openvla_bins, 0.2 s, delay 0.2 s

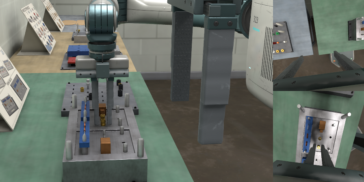R -87 74 1027, -1 96 29, 99 -2 11, 21. L 68 22 471, -1 96 29, -12 -29 95, 128. Base. Camera 435, 1 -96 -29

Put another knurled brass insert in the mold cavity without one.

123 103 141 128 126 128 42 128 128 128 128 128 128 255 128 128 128
